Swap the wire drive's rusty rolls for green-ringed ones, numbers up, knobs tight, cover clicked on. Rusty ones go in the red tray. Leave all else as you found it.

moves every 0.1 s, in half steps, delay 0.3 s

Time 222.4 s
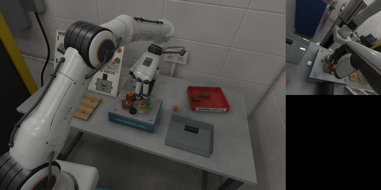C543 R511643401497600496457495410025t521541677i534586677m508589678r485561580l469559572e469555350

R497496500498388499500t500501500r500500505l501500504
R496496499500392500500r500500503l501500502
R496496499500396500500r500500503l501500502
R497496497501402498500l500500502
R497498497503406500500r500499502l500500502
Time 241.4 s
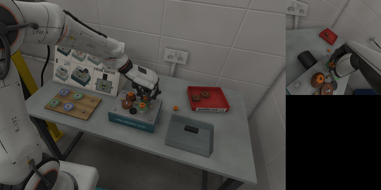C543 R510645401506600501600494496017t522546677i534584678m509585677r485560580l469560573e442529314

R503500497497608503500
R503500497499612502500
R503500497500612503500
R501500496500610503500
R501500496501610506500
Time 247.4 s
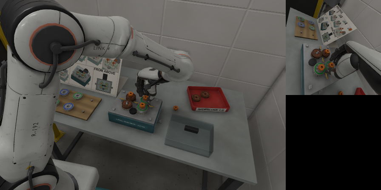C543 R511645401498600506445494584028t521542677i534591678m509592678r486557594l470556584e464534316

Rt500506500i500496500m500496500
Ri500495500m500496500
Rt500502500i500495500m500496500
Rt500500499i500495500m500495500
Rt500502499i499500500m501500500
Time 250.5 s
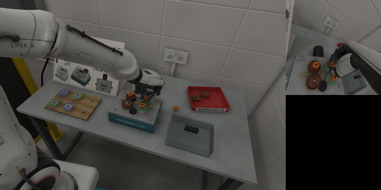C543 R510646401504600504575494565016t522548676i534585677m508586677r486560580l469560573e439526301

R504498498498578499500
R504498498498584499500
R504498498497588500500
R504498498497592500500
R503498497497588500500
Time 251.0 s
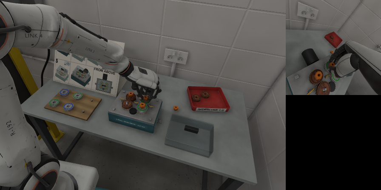C543 R510646401506600502599494515016t522548677i534585677m508586677r486560580l469560573e441528310

R501498496497578500500
R502498494497570503500
R502498494497566503500
R501498493499568502500
R501498493499568502500
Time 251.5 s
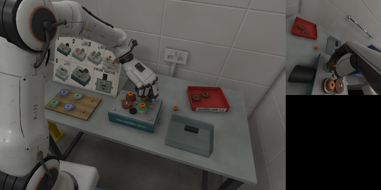C543 R510646402506600498578494438016t521548677i534584677m508586677r486560580l469560573e448536333

R499498494499568502500
R498498493499566504500
R498498493499568504500t507527491r500501499
R498498493500568503500
R497498495500568503500t510528490
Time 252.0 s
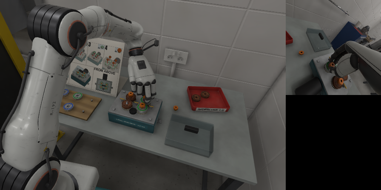C543 R511646402504600495527494404016t518547676i534583677m509586677r486560580l469560573e457547347

R495498493500568503500
R494498495500568503500
R495498496503568503500t514528490i498493497m499487494
R495498496503562503500
R498498499500484500500t517528491
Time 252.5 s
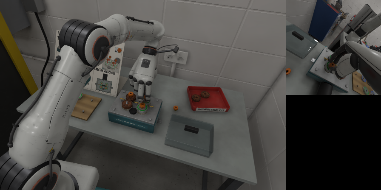C543 R511646401500600494465494407016t514547676i534582676m509587678r486561579l469560572e468556352

hold
hold
Rt506526491i498490497
hold
Rt503517494i498494498m500491496
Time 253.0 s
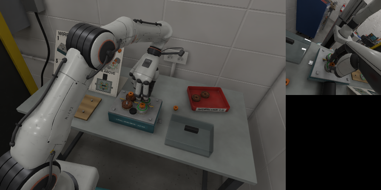C543 R512646401500600494449495414015t523549676i534583677m508587677r486561579l469560572e471558352

Rt501504499i499499499m500498499
R497496497t500499500i500501500m500501500
Rt501499500i500502500m500501500
R497490497t501499500i500502500m500502500
R495474496500498500500t501499500i500503500m500502500
R490464497502484501500t500492500i500508501m500507500r500499502l500499502
R471470491503448500500t499486500i500514501m501512500r500495505l501497507
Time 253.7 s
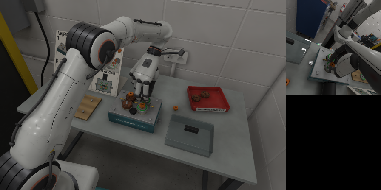C543 R512645401499600494449495414019t522546677i534584677m508589678r486561579l469560572e471558352

R455482486504414498500t499484500i500516501m501514500r500497509l500498505
R447490485504400498500m501509500r500499505l501498508
R449496483503396500500t499495500r500500503l501499506
R449498483499396502500r500501505l501498504
R449498483497396503500l501500502
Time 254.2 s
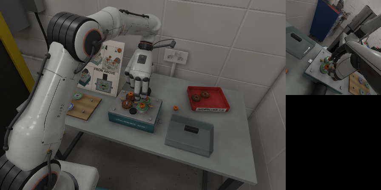C543 R506639400501600497483497402045t522534677i534598678m508601678r486557585l469557578e461548347

R450500485497398500500r500501504l501500502
R453510485497406500500r500500503
R466530488499434502500r500499502
R482548493500462500500
R494552495500484500500
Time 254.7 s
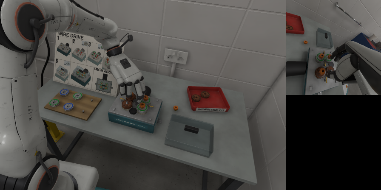C543 R493639396502600499574498433054t521529677i534604678m509605678r486558592l470556584e442532324

R497542497
R500524497
R501506498
hold
Rm500500501
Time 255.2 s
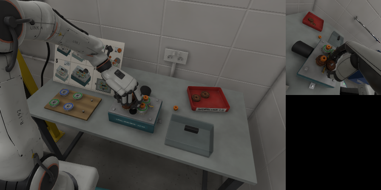C543 R488650394502600499593497462054t521529677i534604678m509605678r486557594l470556585e439530319

R500502497502500501500t500505500i500496500m500498501
Rt500506500i500495500m500497501
Ri500495500m500496501
Rt500505500i500495500m500496500
Rt500499500i500499500m500495500
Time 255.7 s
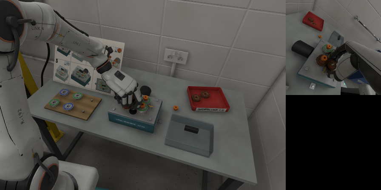C543 R488651394503600499593497462051t521531677i534602678m509604677r486557594l470556585e439530319

Rm500495500
Ri500501500
Rt500507499i500497500m500499500
Rt501515497i499493499m500496499r500501496l500500497
Rt501521496i499489498m500493498r500500496l501500496
R498496499t502521495m500491497r500500496
R501478498502500504500i499489497m500491497r500500496l501501496
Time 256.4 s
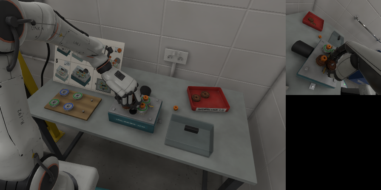C543 R488651394503600499593497462046t521532677i534599678m509599678r486557594l470556585e439530319

R504456498503500505500i498488497m500490497r500500496
R507442498r500500496l501501497
R522444502500496500500r500501496l500501497
R555458512500488500500
R587474520500482500500r499501496l500501497
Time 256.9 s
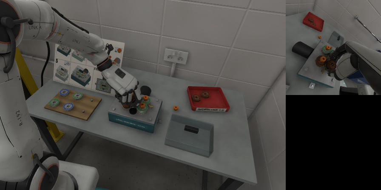C543 R488646394501600500593499462042t521535677i534598678m509599677r486557587l470557579e439529316

R612488525500476500500
R620496527500474500500r499501497l500501497
R623498527501474498500
R623496527503474497500
R623496527503474497500r500502499l500501499
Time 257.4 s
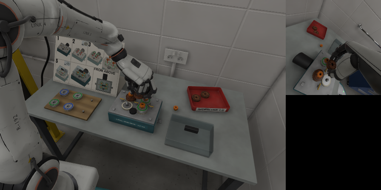C543 R506637398499600499597500475042t521535677i534598678m509598677r486558582l470558575e442529314

R623496527504474495500
R625496528504474495500
R624496530504472495500
R624498530504472495500
R622500526504474495500
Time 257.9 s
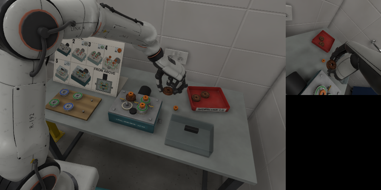C543 R540637406498600499600502500042t521535677i534598678m509598677r486560580l469560573e454533323

R617506525505476497500
R612514525505478497500
R599532522504480495500
R581550518504482495500
R548570511504490495500
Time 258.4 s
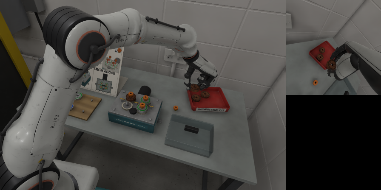C543 R574638414498600499597502526042t521535677i534598678m509598677r486560580l469560572e473544332

R523578506504496495500
R506572502
R500552500
R496524499
hold
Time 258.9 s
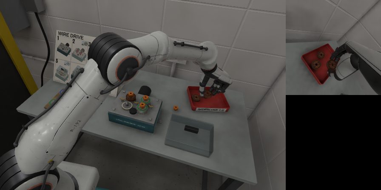C543 R592653418499600499592501538042t521535677i534598678m509598677r486560580l469560572e488559338

hold
hold
hold
hold
hold
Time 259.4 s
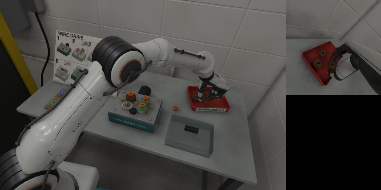C543 R592661418501600500592500538042t521535677i534598678m509598677r486560580l469560572e489560339

R496510499
R496522499
R496530499
R497526500
R497522497
R497518497
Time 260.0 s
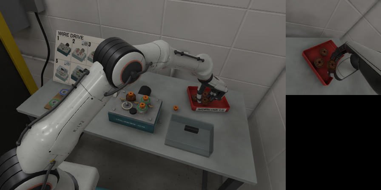C543 R592665418500600500592500538042t521535677i534598678m509598677r486560580l469560572e489561339

R498510499
hold
hold
Rt502515497i499492498m499494498
R497498497500500500500t501505499i500497499m500498499
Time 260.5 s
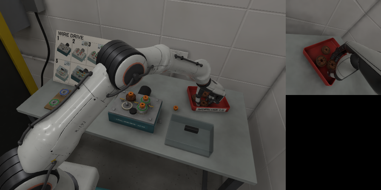C543 R592670418500600500592500538042t521535677i534598678m509598677r486560580l469560572e490564341

Rt500499500i500501500m500501500
R498496499t500498500i500501500
R498494499t500498500i500502500m500502500
R498490499t500498500i500503500m500502500
R498468499t500495500i500506500m500506500r500499502l500499502
R498442499m500504500r500496504l500500504
R498414499r500498508l500498505
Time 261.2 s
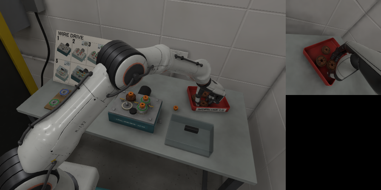C543 R592670418500600500592500538046t521532677i534600678m509600677r486560580l469560572e490564341

R494396498r500499506l501497508
R477394499m500500501r500500504l501498505
R453402500499502502500r500500503
R418430502499504502500r500500503l501500502
R389456502499506502500r500500503l501500502
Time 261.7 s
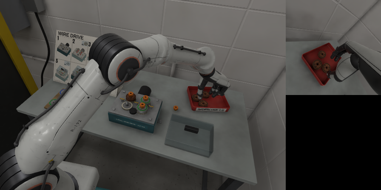C543 R592653418501600500592499538056t521528677i534606678m509605677r486558587l469557578e487557337

R372482501499508502500r500500503
R365492503499508502500i499499500r500500503l500499502
R365498503497506503500
R365500503497506503500
R364502501497508503500r500500501
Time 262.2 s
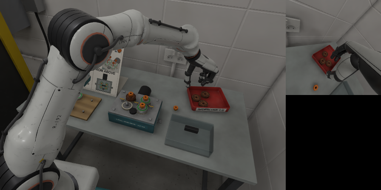C543 R568636419501600501594499534057t521527677i534606678m509605678r486557591l470557583e470542331

R364500501497508503500l501500500
R364502501497506503500
R364502501497506503500
R365502503497508503500
R365500503497508503500
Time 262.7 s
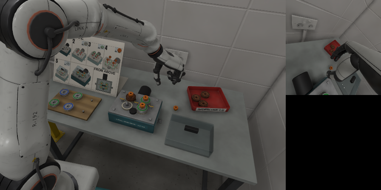C543 R532636420501600501596498527056t521527677i533605678m509605678r486557594l469555584e452533323

R365502503497506503500
R365502503497506503500
R364502501497508503500
R365502503497508503500
R367502501499506504500
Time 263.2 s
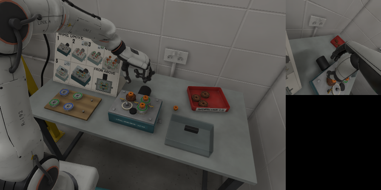C543 R496636422502600501598498520056t521527677i533605678m509605678r486557594l470556584e441530318

R368502502499506504500
R368502502497506503500
R368506502497506503500
R377514502497506503500
R381524503497506503500
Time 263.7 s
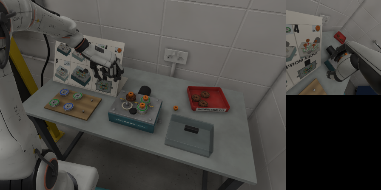C543 R459636423502600502599498512056t521527677i533605678m509605678r486557594l470556584e433530319

R394542503499506504500
R412558500499504504500
R442576498
R470588499500502503500
R491582498
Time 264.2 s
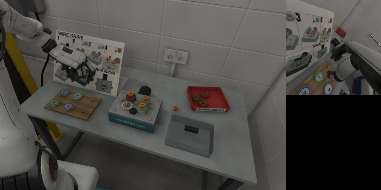C543 R426641424502600501600497506056t521527677i533605678m509605678r486557594l470556584e423534328

R500564497
R503534497
hold
hold
hold
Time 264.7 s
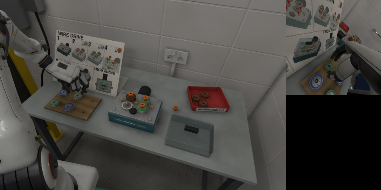C543 R417662424502600500600498504056t521527677i533605678m509605678r486557594l470556584e416540339

hold
R504498498
hold
R504498498
hold
hold
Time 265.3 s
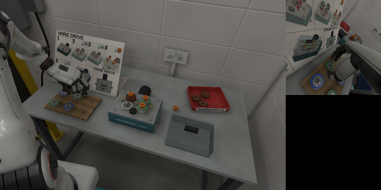C543 R418663424501600500600499504056t521527677i533605678m509605678r486557594l470556584e416541339

hold
R503500497
R504504495
R505506497
R505506497
R504508495
R503508497
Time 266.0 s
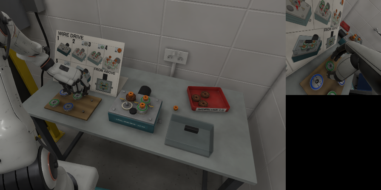C543 R418664424501600500600499505056t521527677i533605678m509605678r486557594l470556584e416541339

R503508497
R503508497
R501508498
R501508498
R501508498
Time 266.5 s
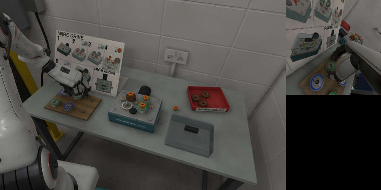C543 R419666424501600500600499504056t521527677i533605678m509605678r486557594l470556584e416541340

R503508497
R503498497
Rt501500500
hold
hold
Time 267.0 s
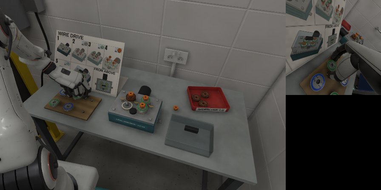C543 R419668424501600501600499505056t521528677i533605678m509605678r486557594l470556584e416542341

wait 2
Rt500503500i500497500m500496500
Rt500505500i500495500m500494500
hold
Rt500504500i500495500m500494500
Rt500499500i500495500m500494500
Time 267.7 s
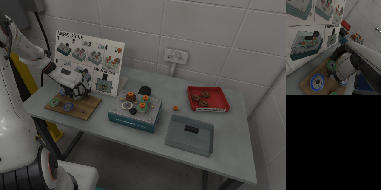C543 R419668424501600500600499504053t521529677i533603678m509603678r486557594l470556584e416542341

Ri500495500m500498500
Rt500504500i500499500m500498499
Rt501514498i500497499m500496498r500500497l500500497
Rt502522496i499494498m500492497r500500496l501500496
Rt502522495i499492498m500491497r500500496
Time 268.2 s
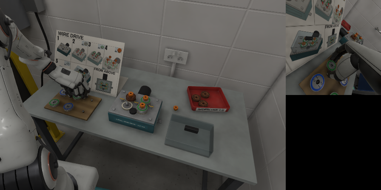C543 R419668424501600500600499504046t521529677i533597678m509597679r486557594l470556584e416542341

R501492498t501521495i499490497m500489496r500500496l501501496
R501468498r500500496
R501440498r500500496l501501497
R505414497i499490498r500501496l500501497
R512402495
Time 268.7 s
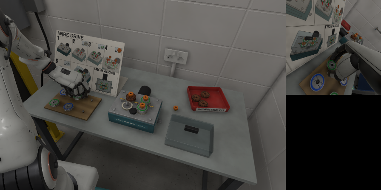C543 R419667424501600500600499504042t521533676i534597678m509597678r486557588l470556579e416542341

R536404485498506499500t502521495r499501496l500501497
R560418474498512499500
R583442465500516500500r499501497l500501497
R600462458500518500500
R609478453498518499500t503521496i498490498r500502498l500501498
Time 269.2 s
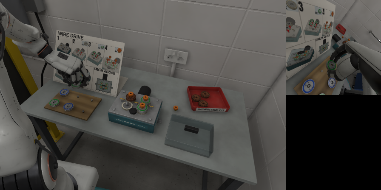C543 R424644421501600500600499501042t521533676i534596678m509597678r486558583l470558575e421535330

R612486453498520499500
R616494451498522499500
R619498451500522497500t502521495m499489497r499502499
R619498451500522497500
R615498452498520496500
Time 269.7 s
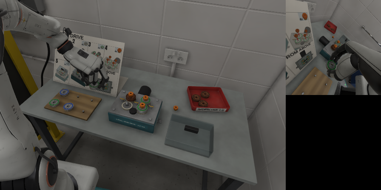C543 R452636410500600500599500484042t522533677i534597678m509597678r486560580l469559572e431529318

R608504454498520496500
R597512458500518497500
R561524473500512497500
R529532487
R509524495
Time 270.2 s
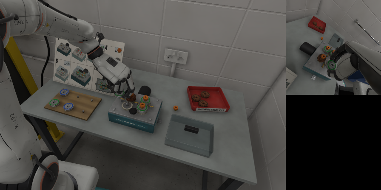C543 R483637397499600500594500466042t522533677i534597678m509597678r485561579l469559572e437528312

hold
hold
hold
hold
R500502500
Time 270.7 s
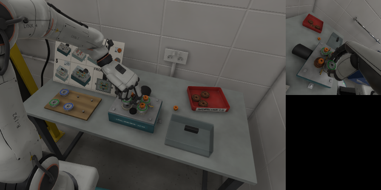C543 R489642394501600500593499463042t522533677i534597678m509597678r485561579l469559572e439528314

R500508500
R500510500
R498508499
R500508497
R500508497
R501508498
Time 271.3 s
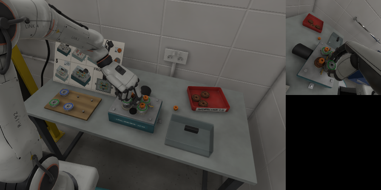C543 R489644394501600500593499463042t522533677i534597678m509597678r485561579l469559572e439529315

R501508498
R501508498
R498508499
R498510499
R500510500
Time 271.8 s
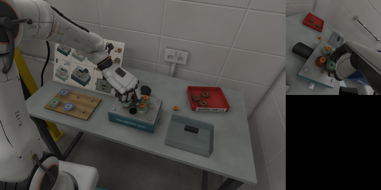C543 R489647394501600500593499462042t522533677i534597678m509597678r485561579l469559572e439529316

R500508500
R500506500
R500504500
hold
R500498500
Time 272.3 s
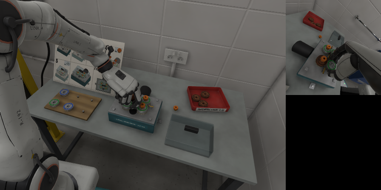C543 R489650394501600500593499462042t521534677i534597678m509597678r485561579l469559572e439530318

R500498500500500500500
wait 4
Rt502514497i499492498m500492497
R500498500t501504499i500498499m500498499
R500496500t500499500i500501500m500501500
Rt500499500i500502500m500501500
R500496500t500498500i500502500m500502500
R501492498t500498500i500502500m500502500
R501478498t500496500i500504500m500505500r500499502l500499502
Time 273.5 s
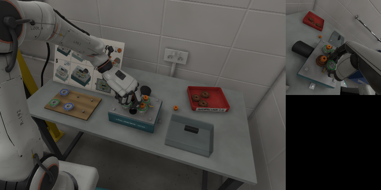C543 R489650394501600500593499462045t521532677i534598678m509598679r485561579l469559572e439530318

R501466498500504500500t500498500m500504499r501496505l501498505
R502456501500522500500r500497509l500498504
R502456507500542500500t500501500r500499506l501498508
R504472514500570500500r500500504l501499505
R507492516499594502500m500499500r500500503l501500504
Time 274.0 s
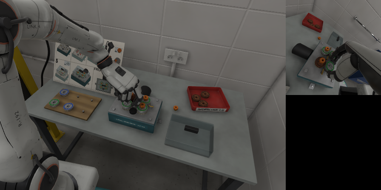C543 R489644394501600500591499459053t521529677i534603678m509603678r486558583l469557575e439529316

R509502520499604502500r500500503l501500502
R509504520502606501500r500500503l500500502
R507504519502606501500r500500503l500500502
R507502516500604503500l500500502
R507502516500604503500r500499502
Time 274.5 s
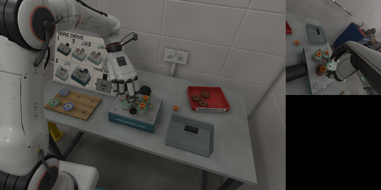C543 R490639399501600500536500407052t521529677i534603678m509603678r486558590l470556582e445536333

R509502518502606501500l501499501
R509506518502604501500
R507512516502596501500
R504526508504560501500
R502536501504526501500
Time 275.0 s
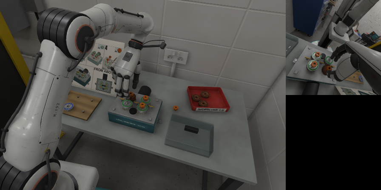C543 R492640405501600499440500420052t521529677i534603678m509603678r486557594l470556584e460548346

R500526497
hold
hold
hold
hold
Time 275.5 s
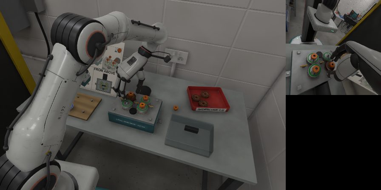C543 R493646407500600499415500448052t521529677i534603678m509603678r486557594l470555584e467550346

hold
R498500499
R497500497
hold
R498498499
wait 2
